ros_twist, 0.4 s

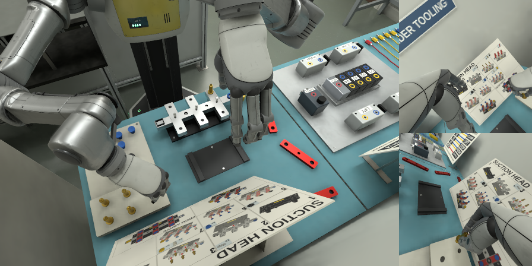R 716 -86 85, 0 0 -100, 57 82 0, 0, tips 17 40 134, 17 62 135, 7 48 70, -11 45 62. L 694 91 326, 0 0 -100, -100 0 0, 104, tips 9 10 133, 25 -112 135, 7 -113 135, -11 -113 131. Base. Camera 911 -21 642, -50 13 -86, 25 97 0

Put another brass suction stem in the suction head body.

right_twist: {linear: {x: -0.136, y: 0.169, z: 0.037}, angular: {x: 0.00, y: 0.00, z: 0.00}}
right_gripper: {position: 0.000}
right_thumb: {thumb_x: 0.000, thumb_y: 0.000, thumb_z: 0.000}
right_index: {index_x: 0.000, index_y: 0.000, index_z: 0.000}
right_middle: {middle_x: 0.000, middle_y: 0.001, middle_z: -0.002}
right_ring: {ring_x: 0.000, ring_y: 0.004, ring_z: -0.002}
left_twist: {linear: {x: 0.000, y: 0.000, z: 0.000}, angular: {x: 0.00, y: 0.00, z: 0.00}}
left_gripper: {position: 0.104}
left_thumb: {thumb_x: 0.000, thumb_y: 0.000, thumb_z: 0.000}
left_index: {index_x: 0.000, index_y: 0.000, index_z: 0.000}
left_middle: {middle_x: 0.000, middle_y: 0.000, middle_z: 0.000}
left_ring: {ring_x: 0.000, ring_y: 0.000, ring_z: 0.000}
cmd_vel: {linear: {x: 0.000, y: 0.000}, angular: {z: 0.000}}
